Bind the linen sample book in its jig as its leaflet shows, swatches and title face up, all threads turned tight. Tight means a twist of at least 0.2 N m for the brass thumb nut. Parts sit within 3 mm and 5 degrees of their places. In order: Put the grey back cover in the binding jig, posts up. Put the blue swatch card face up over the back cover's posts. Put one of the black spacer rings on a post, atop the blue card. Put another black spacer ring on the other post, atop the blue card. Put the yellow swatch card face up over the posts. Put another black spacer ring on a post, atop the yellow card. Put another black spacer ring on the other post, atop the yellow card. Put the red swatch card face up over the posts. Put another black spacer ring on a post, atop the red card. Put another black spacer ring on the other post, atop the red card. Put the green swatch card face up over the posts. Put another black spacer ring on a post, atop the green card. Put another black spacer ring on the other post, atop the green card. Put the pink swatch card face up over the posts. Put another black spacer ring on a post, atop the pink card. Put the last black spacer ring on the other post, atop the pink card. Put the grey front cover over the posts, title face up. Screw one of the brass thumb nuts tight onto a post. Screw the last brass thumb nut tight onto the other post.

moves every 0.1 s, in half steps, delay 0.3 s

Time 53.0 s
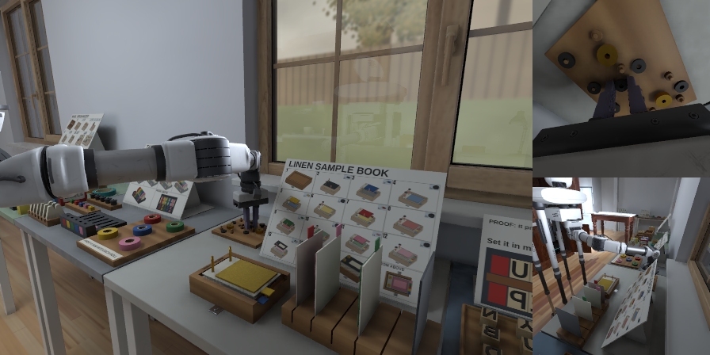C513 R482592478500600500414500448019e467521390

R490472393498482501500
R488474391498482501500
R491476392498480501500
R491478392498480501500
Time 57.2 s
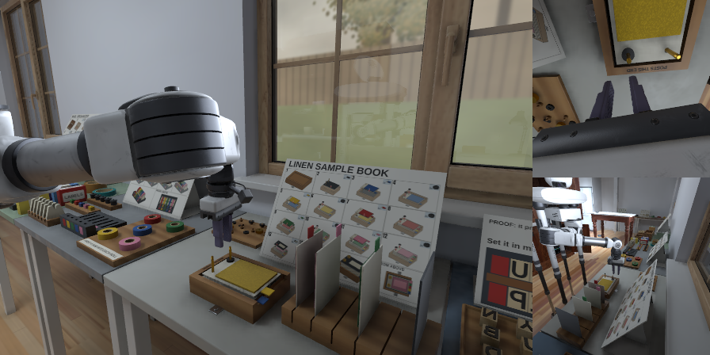C513 R466584422499600502459501409025e474509332

R528514603500486500500
R532514602502486499500
R533512600500488497500
R532512599499488498500
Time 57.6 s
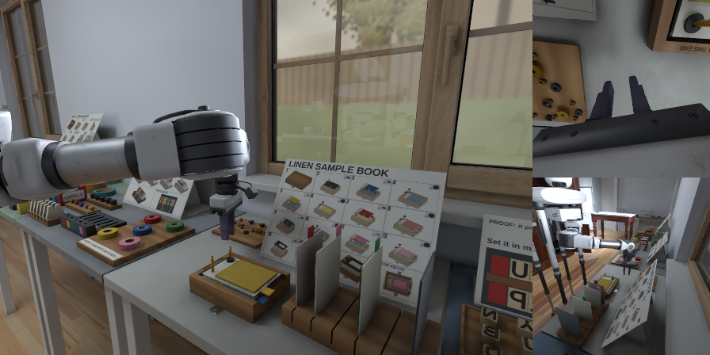C513 R469588443499600500471500404025e477514353

R531512595500488500500
R527510577502490499500
R520506554502494499500
R511502528
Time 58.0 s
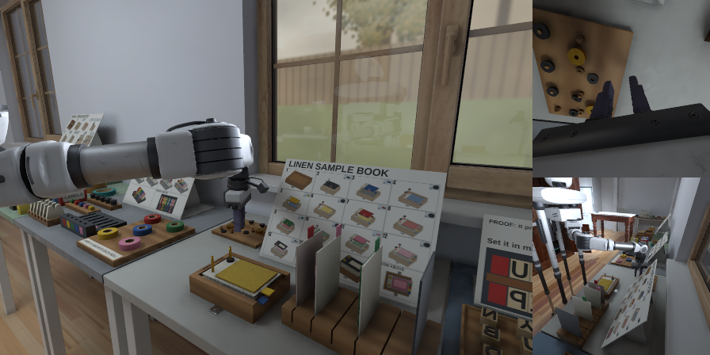C513 R476590464499600499480499402025e473518374

hold
R501500502502500499500
hold
R501502502
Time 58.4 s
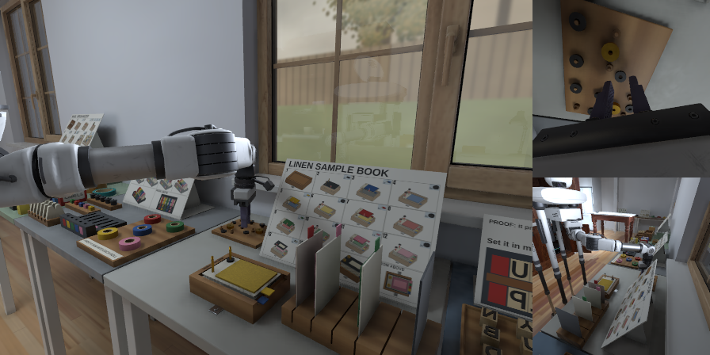C513 R478591471500600500483500401025e471520381

R503514500
R503526500
R502528499
R500524500
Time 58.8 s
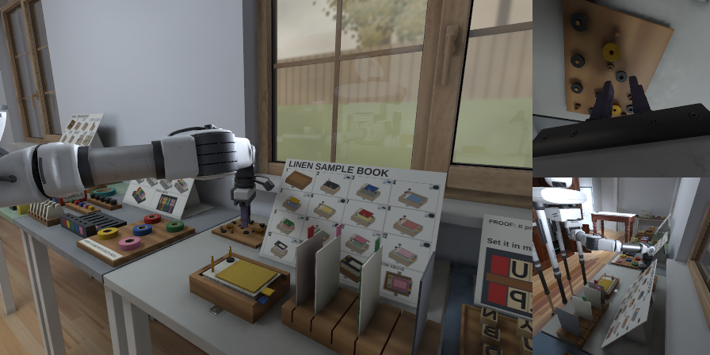C513 R478592471500600500483500401025e471520381

R500516500
R500510500
R500504500
R500502500
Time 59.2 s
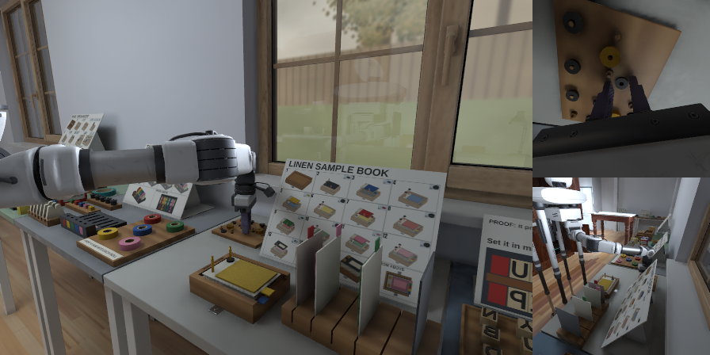C513 R478597471500600500483500401025e471523382

R500500500500500500490
R500502500
hold
hold
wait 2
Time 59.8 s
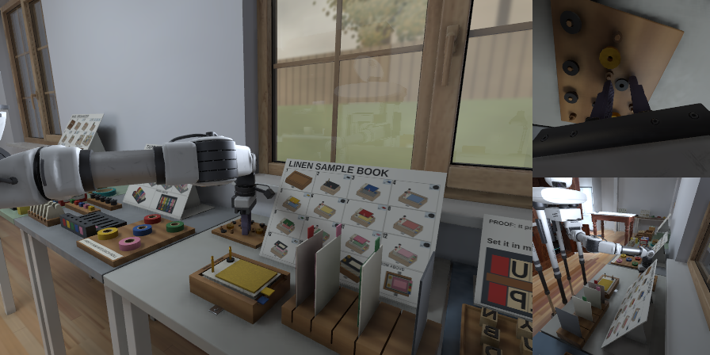C513 R478598471500600500483500401020e471523382

R500500500500500500495
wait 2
R499476493
R497452481500502500500
R493444448500508500500
R487454417500514500500
R487460395500518500500
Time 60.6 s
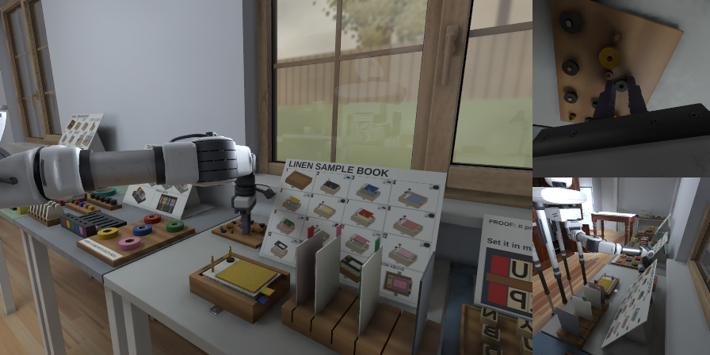C513 R478595470500600500483500401019e472520380

R483462391498518501500
R482462389498518501500
R482466389498518501500e503478392
R483474388498520501500e496480390
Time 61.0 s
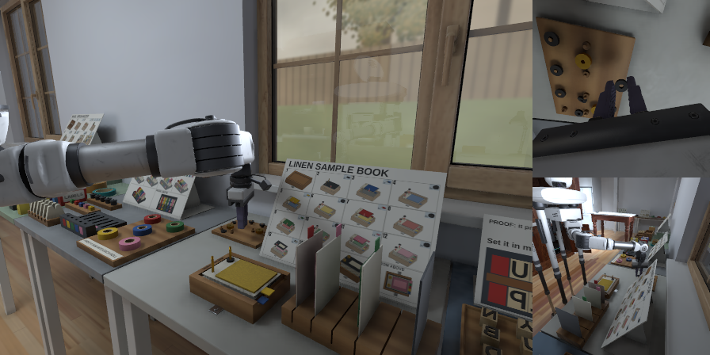C513 R476585453501600501473501404019e476513360

R483480385498520501500
R483488385498518501500
R482494384498518501500
R483498385498518501500
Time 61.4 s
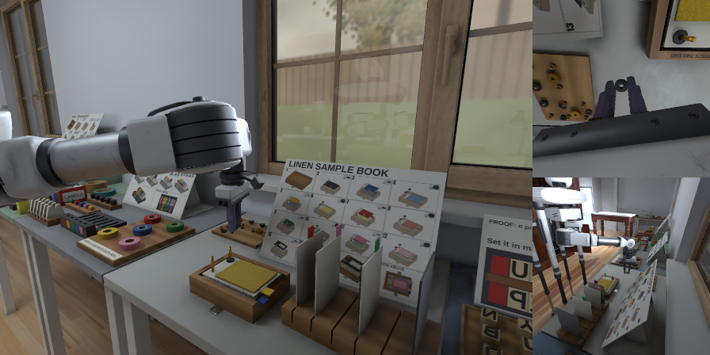C513 R472579431501600501460501408019e475508337

R484498392498518501500
R485498412498516501500
R489498435498512501500
R494500466
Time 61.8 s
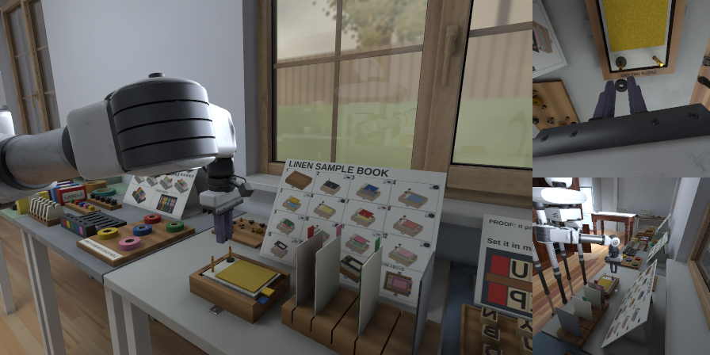C513 R469578407501600501449501414019e468505314

hold
hold
hold
R494508505503500500500
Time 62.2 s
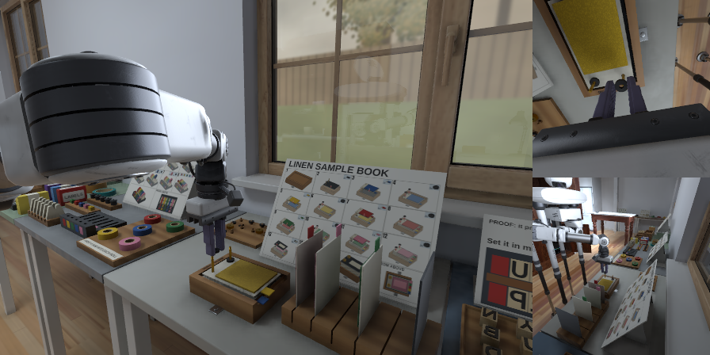C513 R467577396500600500443500418019e464504306

R488516508507500499500
R490518506
R497516503
R500518503
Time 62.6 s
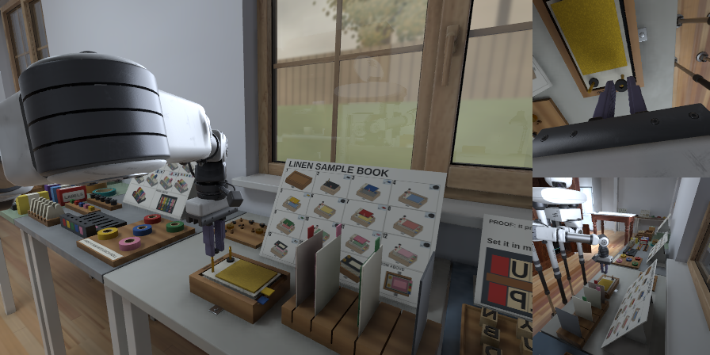C513 R466578397500600501443501418019e464505306

R500522500
R500530500
R500536500
R500534500
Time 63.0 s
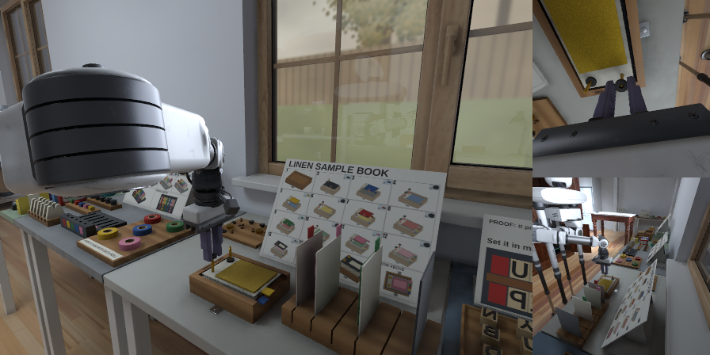C513 R465582397500600503443503418019e465507306

R500524500500500500510
R500512500500500500506
R500506500
hold
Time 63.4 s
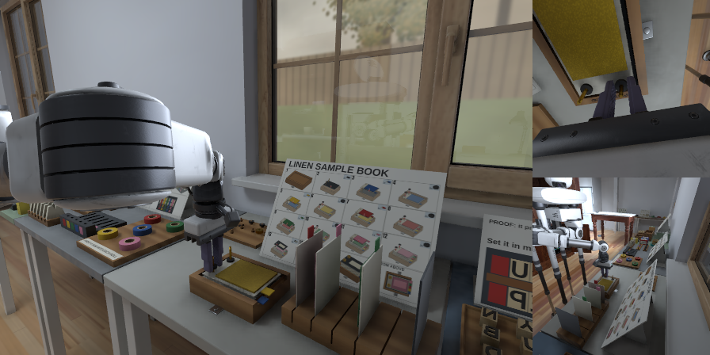C513 R465589397500600503443503418019e466510307

hold
hold
hold
hold
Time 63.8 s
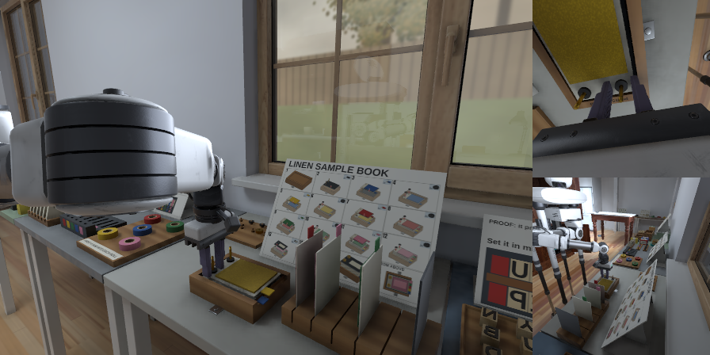C513 R465590397500600503443502418025e466510307

R500476500
R504448499500500500540
R525428492497502497540
R548424482495502494540
R574430473492502491540
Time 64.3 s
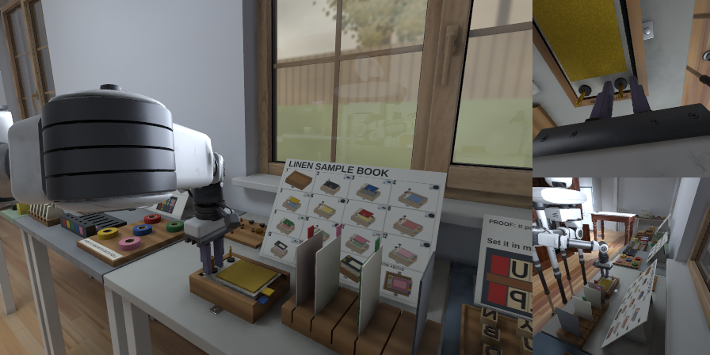C513 R466585397500600503443502418025e465508306

R589438469491502489540
R596444465491502489540
R598448464490502488540
R601450464490504488540
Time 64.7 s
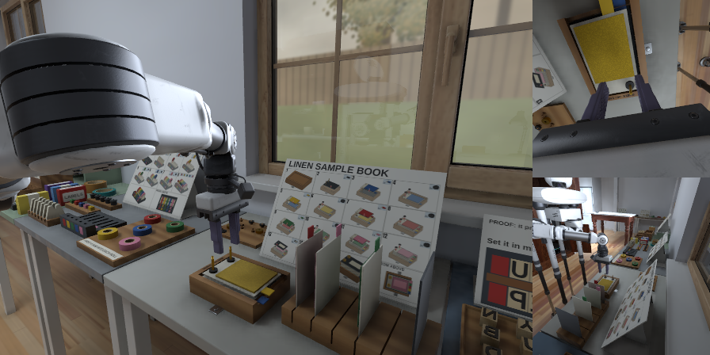C513 R479570392506600498442502418056e462499304

R599450465490504488531
R599454465490502488500e506500510
R593458467490502488500e513520510
R576468472492502491500
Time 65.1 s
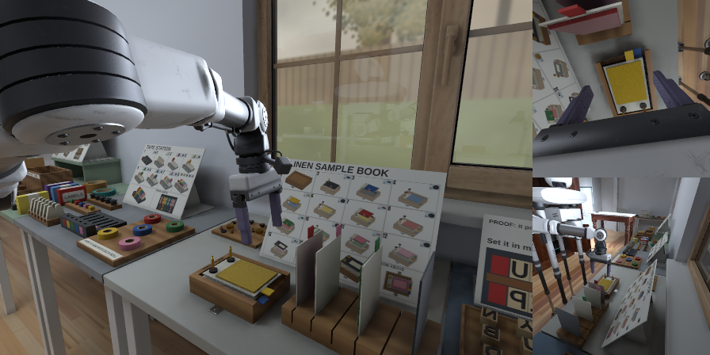C513 R500560385513599491440501420108e460494305

R558476479493502492500
R532488488
hold
R500500500
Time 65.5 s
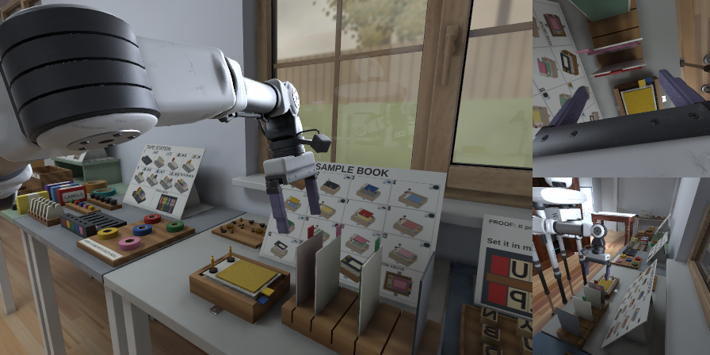C513 R517552379520597485439500420110e462496307

hold
hold
hold
R502516499500502500500
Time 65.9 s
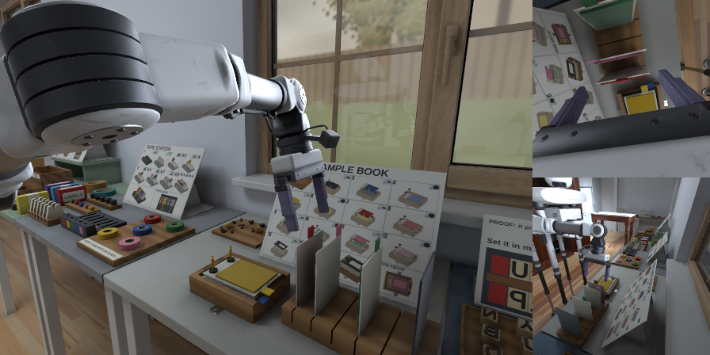C513 R517552379520597484439500420110e462495308

R502536499
R502560499
R500572500
R501572502
R501564502500500500496
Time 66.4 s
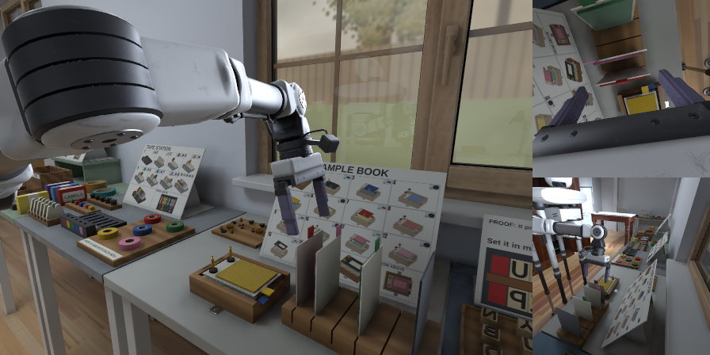C513 R517557379520597484439500421110e463498307

R500544500
R498524501
R498508501
R500502500500500500496
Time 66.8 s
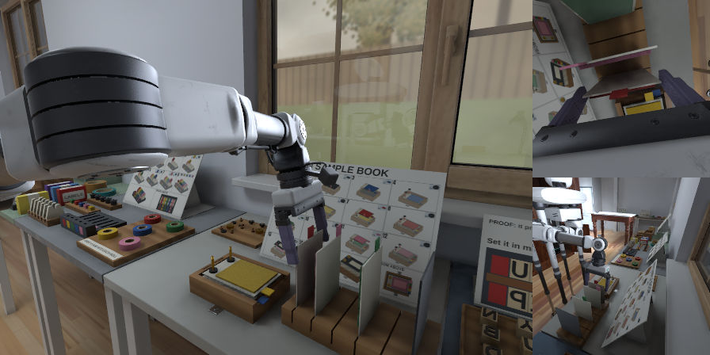C513 R518571379520597484439500421110e465504307

hold
R502500499500500500496
R500500500
R500500500500500500496
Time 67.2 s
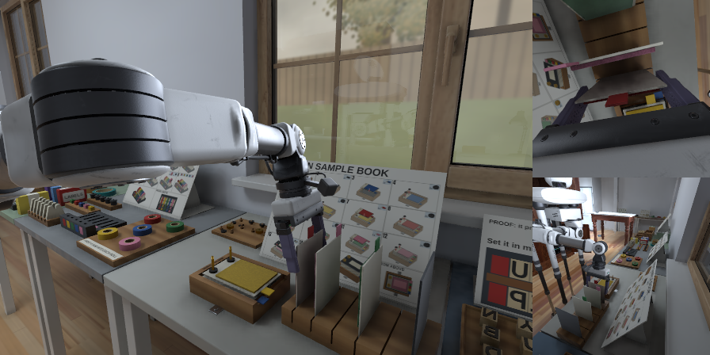C513 R517573379520597484439500421102e465505307

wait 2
R500482500
R500462500
R500450500
R496450501
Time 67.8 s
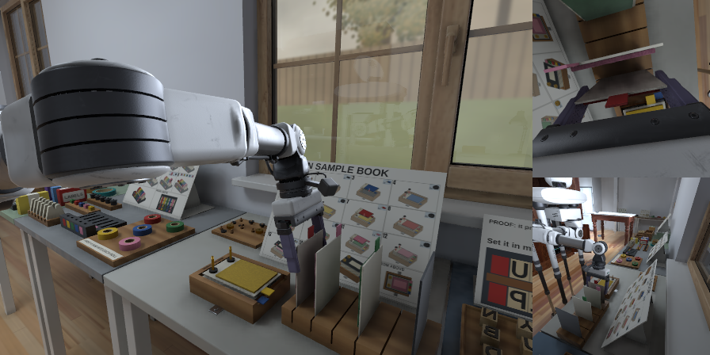C513 R518572379520597484439500421099e465504307

R478454508507500508500
R457458518513498515500
R438468526518496524500
R428476533520496530500
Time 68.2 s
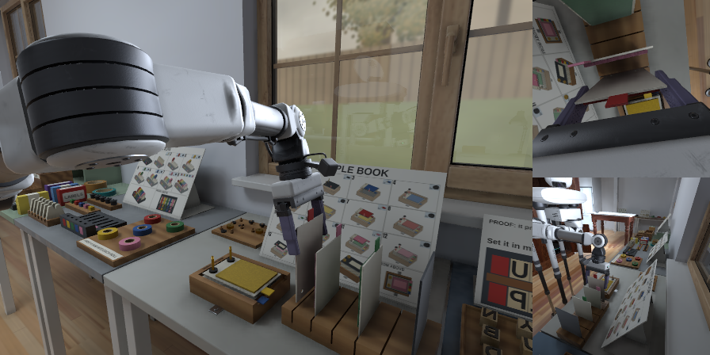C513 R516562379518597486439500421099e463500307

R422480535523496533500
R421482536523496533500
R418484536523496533500
R418488539522498531500
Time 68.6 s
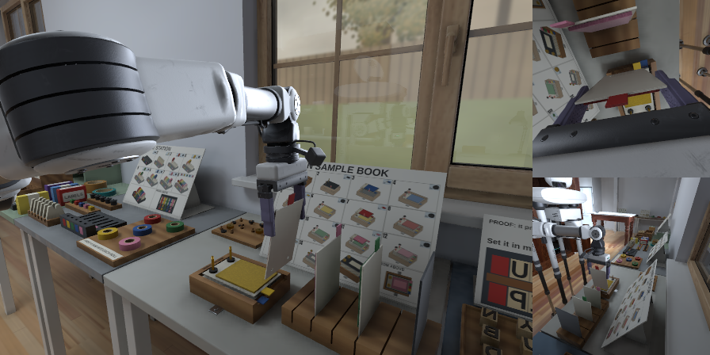C513 R500555386497600502441500419099e462502304

R413496546519498526500
R412508551514498520500
R436534539
R469558522504500505500
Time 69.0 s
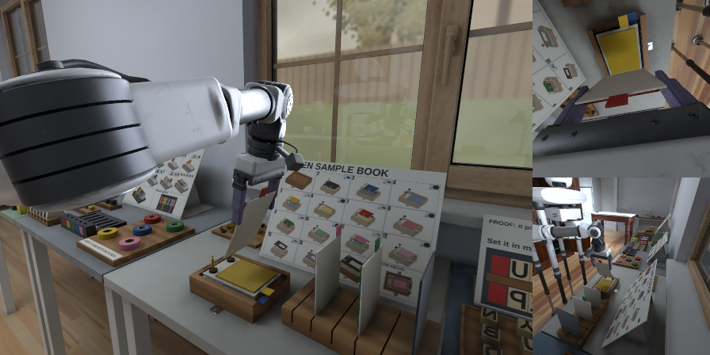C513 R485553394479597515442500418099e462508301

R500564500
R521556485
R531548478
R533548477
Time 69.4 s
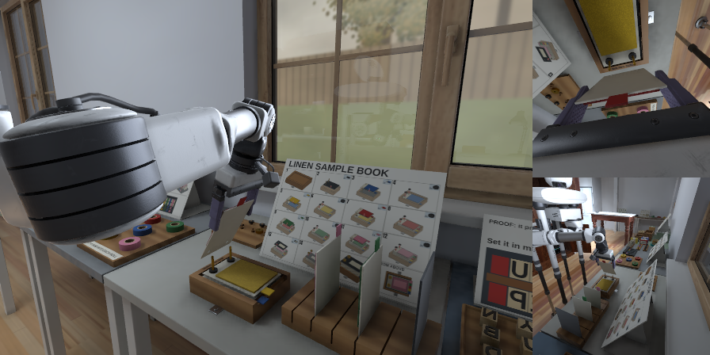C513 R477564398474595518443500418100e464515302

R531550478
R525552484
R518552490
R510546494
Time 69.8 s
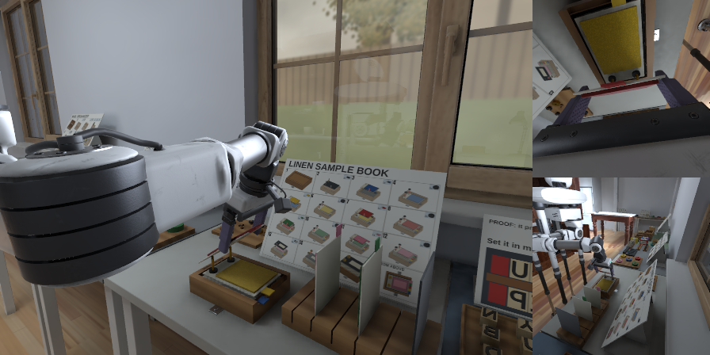C513 R483573394474595518443500418100e463521299

R505530496
R502512499499500498500
hold
hold
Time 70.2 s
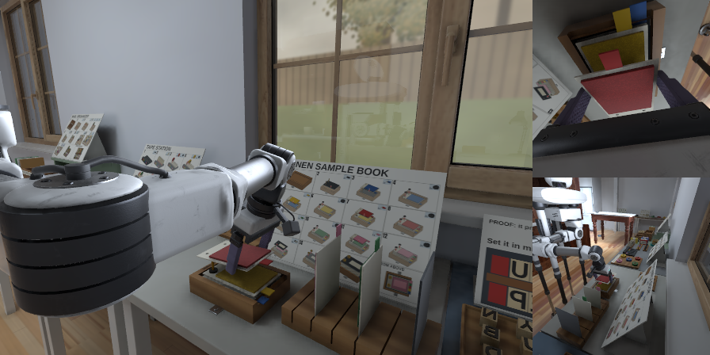C513 R485582393474595518443500418100e463525299

R510502494
R520504486501498502500
R520504486
R512504492
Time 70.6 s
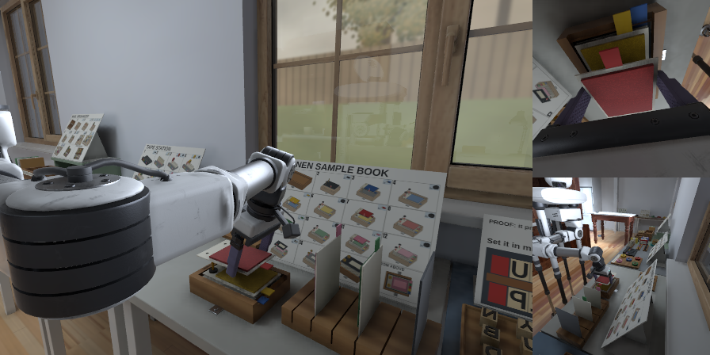C513 R486582392475595518443500418099e463525299

R506506498
R500508500
R498512501499500498500
R500516500497500497500
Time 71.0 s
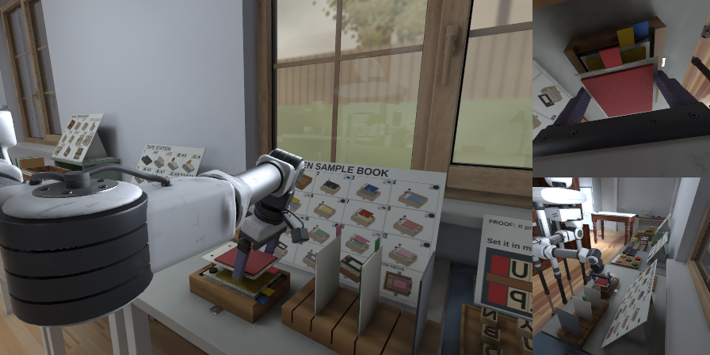C513 R489583390474595518444500417099e462526299

R500522500497500497500
R500528500496500495510
R500524500497500497507
R500514500
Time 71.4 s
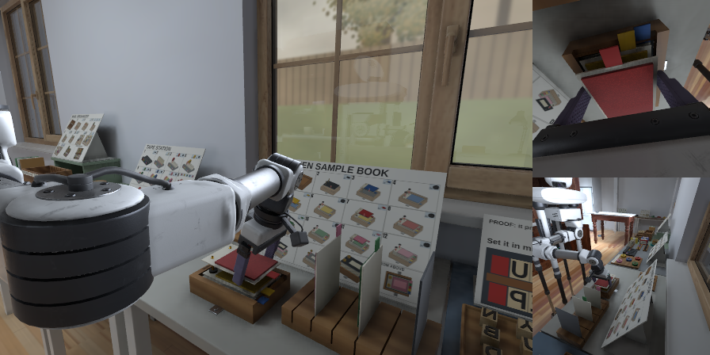C513 R489587391475595517444500417100e463527299

hold
R500502500499500498500
hold
hold
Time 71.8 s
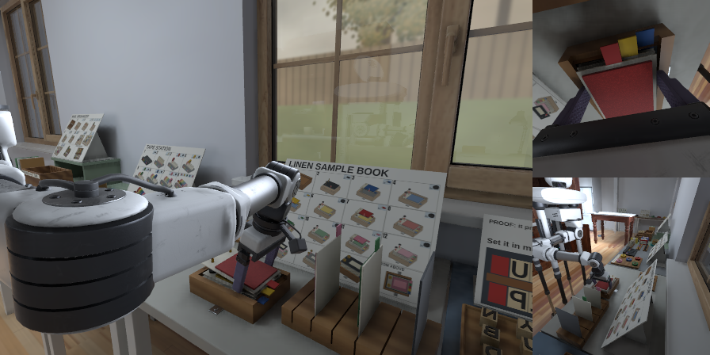C513 R488590390476596516444500417110e463528299

hold
hold
R500476500
R500454506502496499460
R495454525502484496460
